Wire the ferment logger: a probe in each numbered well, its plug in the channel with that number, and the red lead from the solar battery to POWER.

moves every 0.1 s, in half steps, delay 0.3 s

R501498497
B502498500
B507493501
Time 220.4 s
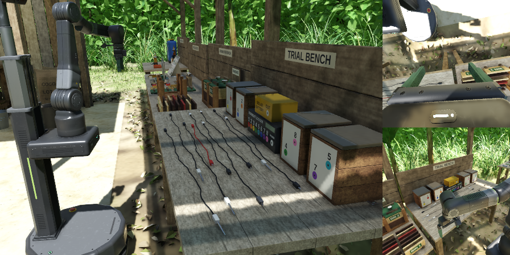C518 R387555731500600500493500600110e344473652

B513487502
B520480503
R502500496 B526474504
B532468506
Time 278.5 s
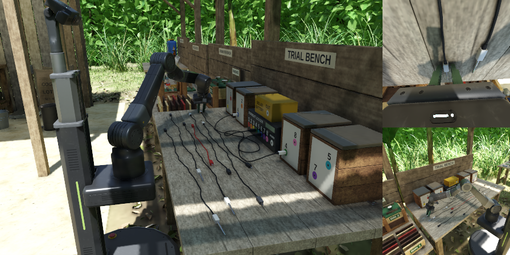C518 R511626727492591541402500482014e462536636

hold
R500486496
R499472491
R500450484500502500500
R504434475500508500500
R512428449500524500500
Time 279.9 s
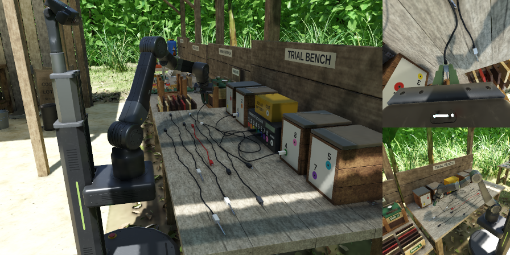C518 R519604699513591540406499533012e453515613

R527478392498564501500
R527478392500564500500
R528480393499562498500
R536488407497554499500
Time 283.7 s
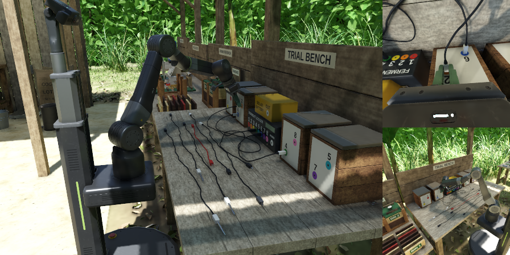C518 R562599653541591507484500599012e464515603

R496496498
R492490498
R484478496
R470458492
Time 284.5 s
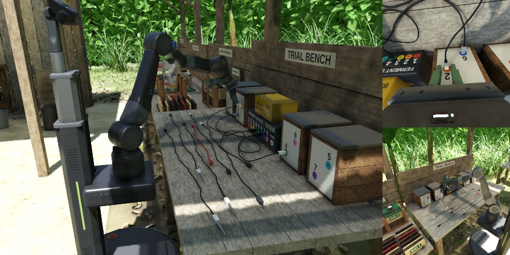C518 R557593652541591507484500599023e461512600

R493512370500542500500
R498520365500546500500
R497520363498546501500
R497520363498546501500
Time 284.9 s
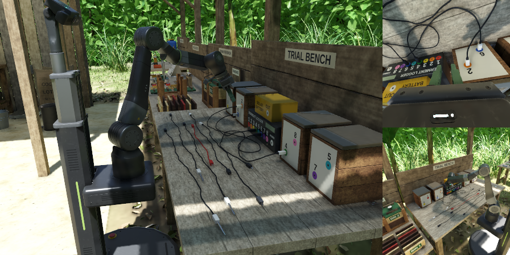C518 R552589631542591498506500600023e452506590

R497520363500546500500
R497520363500544500500
R496522366498544501500
R496522366498546501500
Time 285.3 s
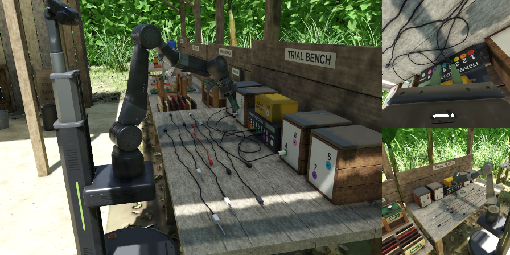C518 R552593602539591484540500592023e451504582

R496520366497546499500
R496520366499546498500
R496522366500546500500
R496522366498544501500
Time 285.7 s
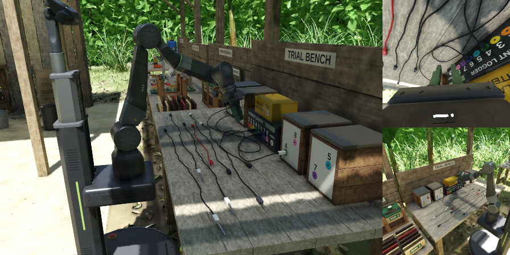C518 R551598573530591472568500573023e452503576

R494520367498544501500
R493520370498544501500
R496522377497542499500
R496532403499534498500
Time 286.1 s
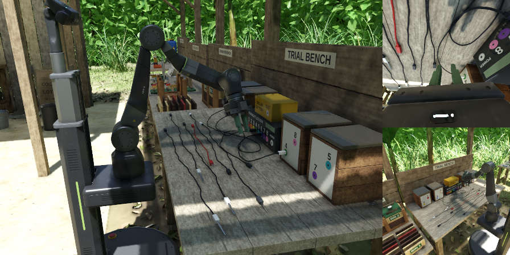C518 R550602547521591464586500550023e458505570

R496540430499524498500
R497536463498512501500
R499528487498504501500
R499514498
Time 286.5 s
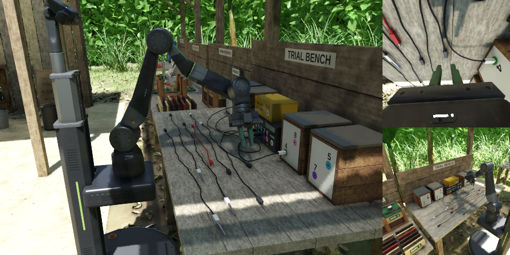C518 R549609520508591459598500520023e467508563

hold
hold
hold
hold
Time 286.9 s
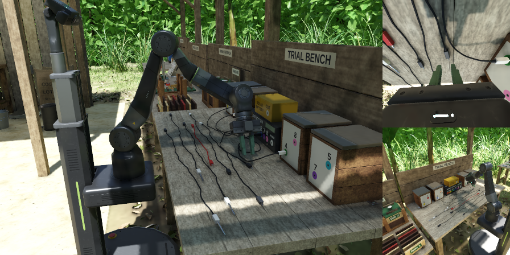C518 R549614516506591458599501517023e472510561

R499498503
hold
R498498504
hold
R498498501
hold
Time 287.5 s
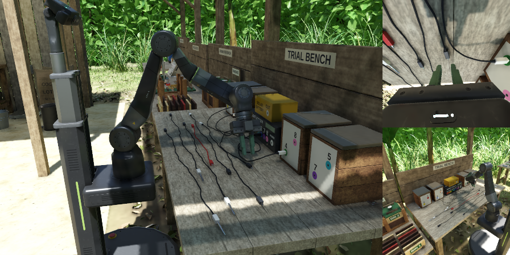C518 R549614517507591458599501517023e472510561

R498502501
R498506501500496500500
R501514502500490500500
R504524502500482500500
R504532502500482500500
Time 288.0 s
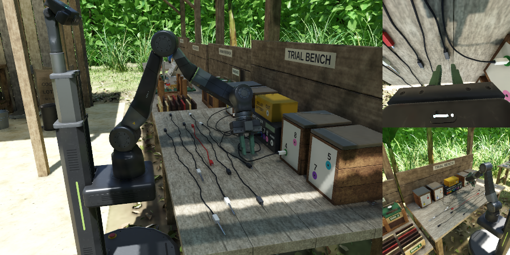C518 R549615517507591458599501517023e472510561

R501538502502486499500
R499534503502490499500
R498524501
R498512501
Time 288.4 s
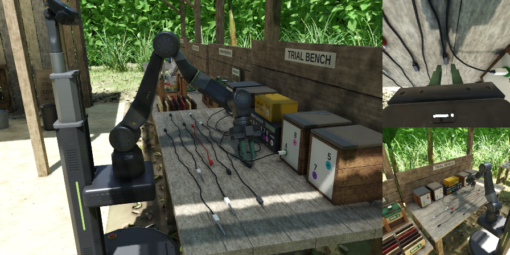C518 R551621517511591459596501528023e474511560

hold
hold
R498498501499500498477
hold
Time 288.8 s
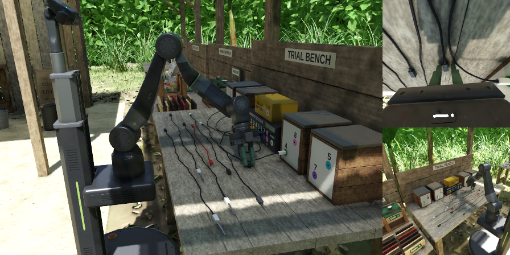C518 R551626518513591460595500532023e476513560

hold
hold
hold
hold
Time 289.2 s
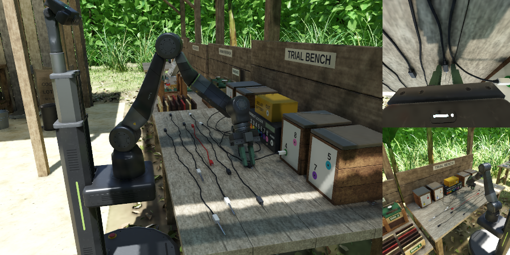C518 R551626518513591460595500532023e476513560

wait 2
R497488502
R496474505
R495450515
R495434526500494500500
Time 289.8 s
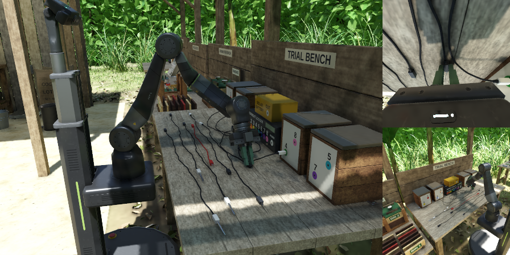C518 R551626518513591460595500532012e476513560

R496428556500480500500
R498432584501468502500
R500448611500454500500
R500468627500444500500
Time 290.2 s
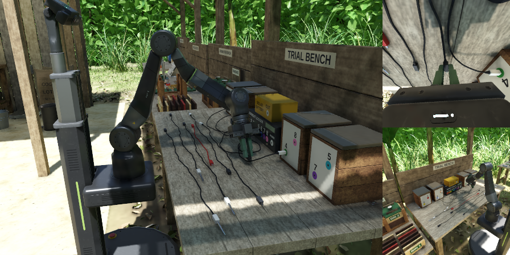C518 R550616521514591460594500533012e469509562

R500480634500440500500
R503488637501440502500
R502496638501440502500
R502502638502440499500
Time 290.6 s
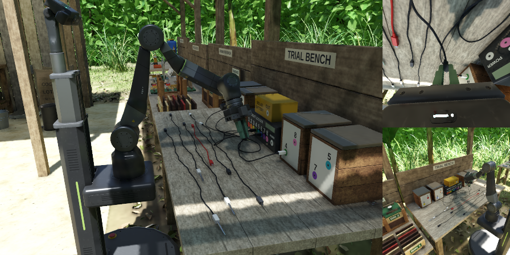C518 R550605543526590466579500562012e457504568

R499508637502438499500
R499516637503438501500
R500526634503442501500
R505532627502446499500
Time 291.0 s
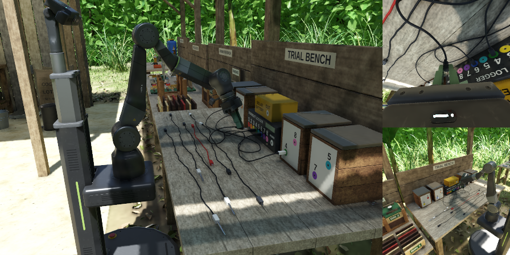C518 R550604573538591481544501590012e451503574

R514536608502454499500
R525536583502464499500
R536530551500478500500
R543524526
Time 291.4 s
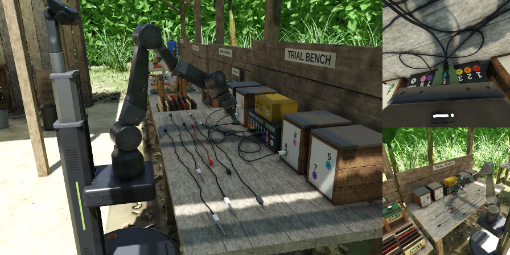C518 R550608602542591499502501600012e453504580

R543520510502498499500
R538514506
R530506503
R522502501
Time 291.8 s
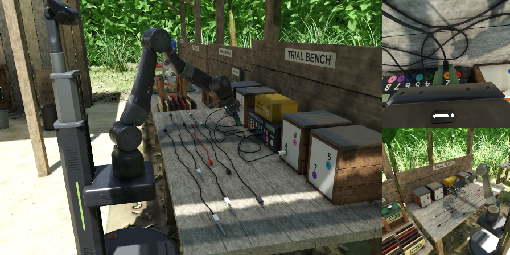C518 R558615615542591506484501599012e462509587

R514498501
R512498500
hold
hold
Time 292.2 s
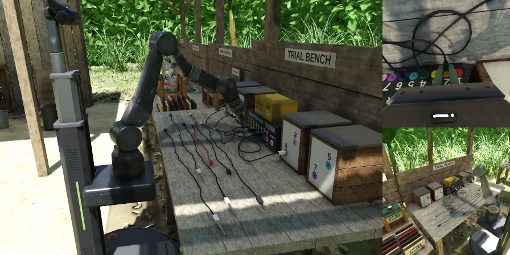C518 R565617616542591507484500599012e468512589

R500498500
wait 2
R510498501501500497500
R518498503
R521498504501500497500
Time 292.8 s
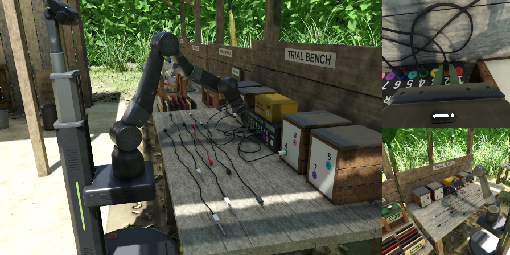C518 R566617616542591507484500599012e469512590

R523498503
R518498503501500495500
R515500503
R505498501502500496500
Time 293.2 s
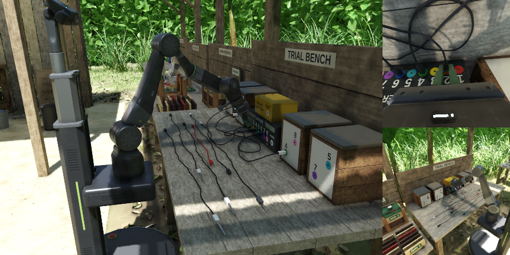C518 R568617616542591507484500599012e471513590

R493498500502500499500
R492498498
hold
R493498500498500501500
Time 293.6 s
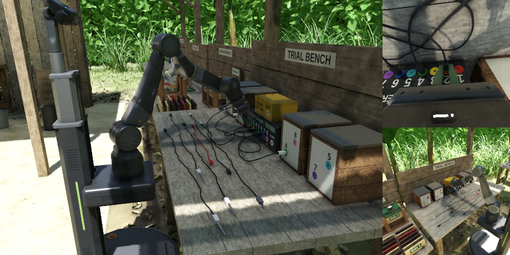C518 R568617616541591507484500599012e471513590

hold
hold
R497498499500500500500
hold
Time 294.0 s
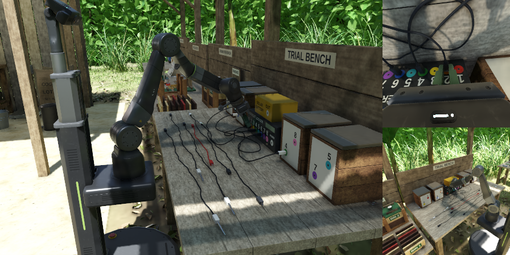C518 R568617616542590507484500599012e470513590

hold
hold
R499498498
hold
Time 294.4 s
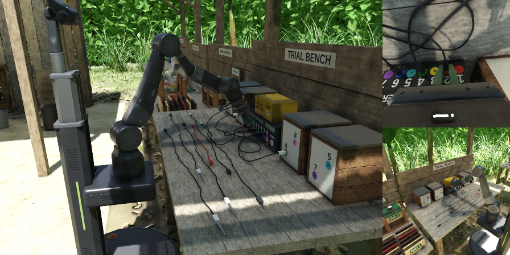C518 R568617616542590506484501599012e470513590

hold
hold
R497498499499500498511
hold
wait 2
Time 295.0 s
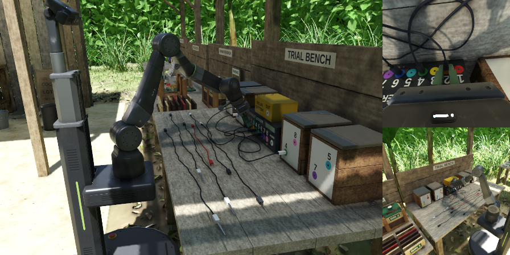C518 R568617616542591507484500599012e470513590

hold
R492494498501500502500
R485484497
R472466496
R459446496500498500500
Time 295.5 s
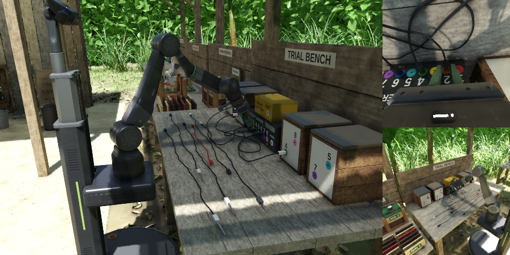C518 R568617616542590506484501599023e470513590

R443444510501484502500
R430454534501464502500
R426472555500448500500
R430490566500440500500
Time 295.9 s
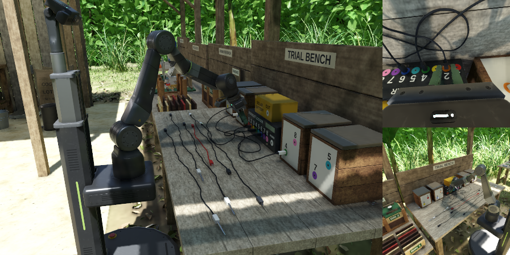C518 R563611616542591507483501599023e463509588

R435502571500436500500
R436506572500434500500
R435504571501434502500
R435504571501436502500
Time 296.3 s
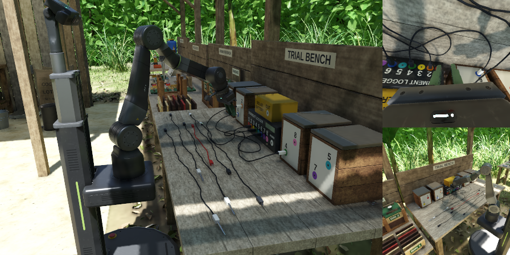C518 R547604626537591521450500587023e452505584

R435504571502436499500
R432504570500434500500
R433504567501436502500
R436506565501438502500
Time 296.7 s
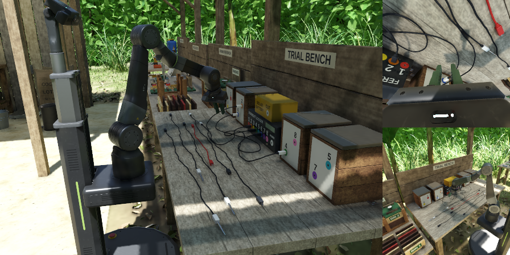C518 R533606642522591535415500553023e449504585

R443516557501444502500
R453528543500454500500
R469534527500470500500
R485528514
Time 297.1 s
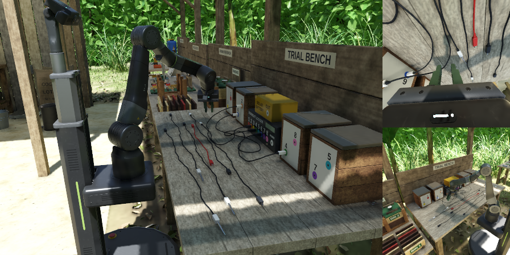C518 R519607657503591542400500508023e450505590

R495518503501496502500
hold
hold
hold
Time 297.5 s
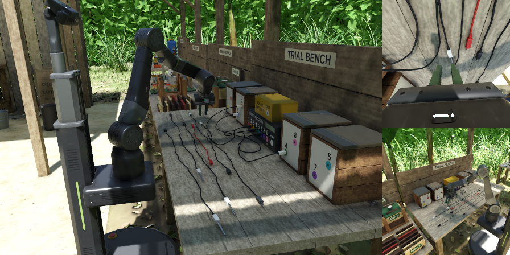C518 R512613664493591541401500484023e452507595

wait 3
R500498496
hold
hold
R498500497
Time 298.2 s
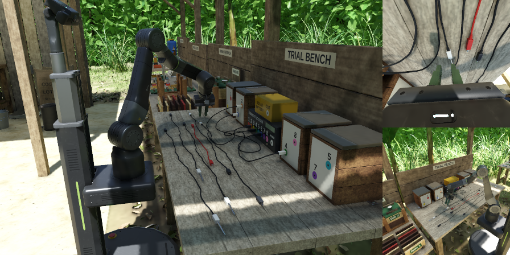C518 R512614664492591541401499483023e453508596

R498502497502498499500
R496504498502494499500
R493510495500490500500
R489518493499486498500
R489526493499482498500
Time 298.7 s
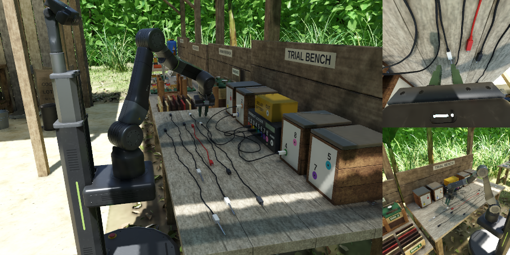C518 R512615664492591542401499483023e453508595

R487532494500482500500
R493532495500488500500
R496526498500494500500
R498520497
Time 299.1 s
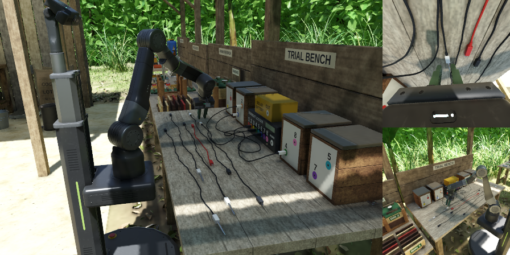C518 R510619663489591541404500473023e455509597

R498514497
hold
hold
R499498498500500500477
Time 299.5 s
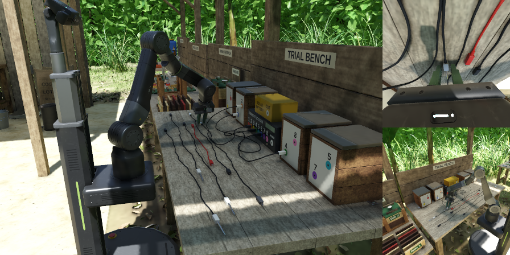C518 R509625662486591540406500467023e458511600

hold
hold
hold
hold
hold
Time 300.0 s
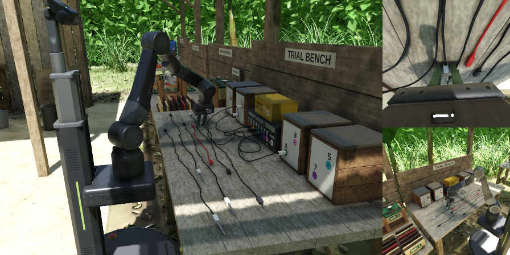C518 R509626662486591540406500467022e458511600

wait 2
R503498489
R506492478
R507472468
R507448468500502500500
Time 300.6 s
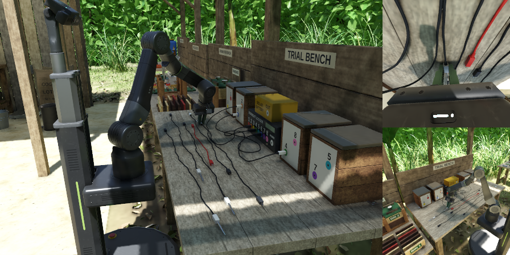C518 R509626662486591540406500467012e458511600

R509428488500514500500
R509420516500528500500
R510436545500544500500
R511462567500556500500
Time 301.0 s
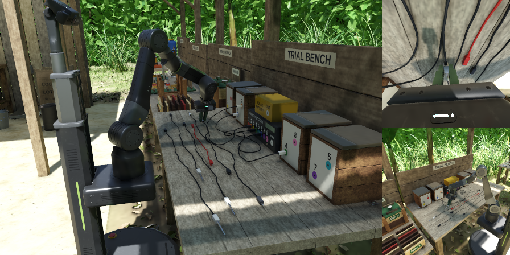C518 R511618656487591540405500469012e456509595

R513480578500562500500
R514486580502564499500
R513490578502564499500
R512494576502564499500
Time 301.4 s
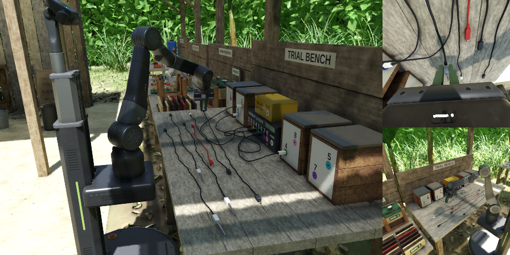C518 R514607668501591541400500504012e449506593

R513500574502566499500
R513502574503566501500
R511506575503564501500
R512510572500564500500
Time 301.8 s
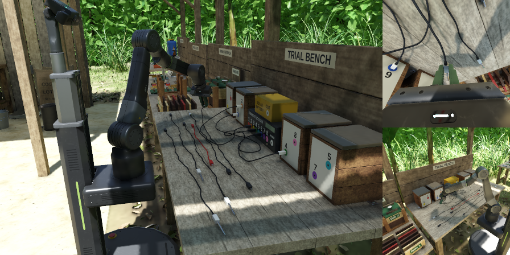C518 R517605685521591536413501550012e448509602

R514514571500564500500
R517518569502562499500
R525522562502554499500
R532522551502544499500
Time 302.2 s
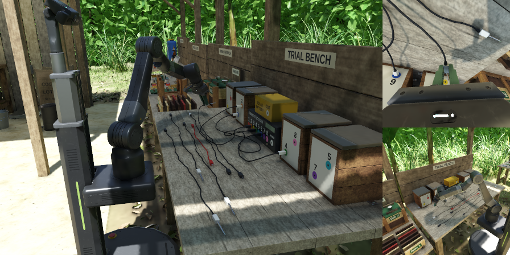C518 R519607701535591522447501585012e449516618

R540522532502526499500
R542518517502510499500
R541514506
R537512504
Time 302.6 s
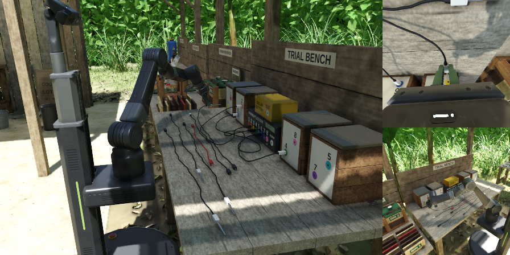C518 R525612714541591507481501598012e452530635

R529506502
R519502501
R514496501
R514498501
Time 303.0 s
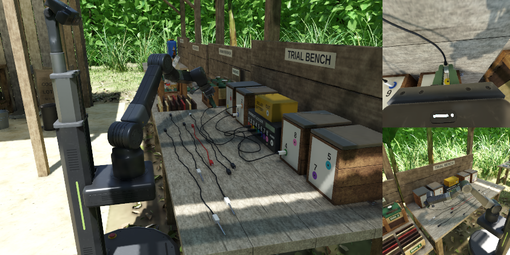C518 R534616716542591507483500599012e458538639

hold
R502498499
R499498498
hold
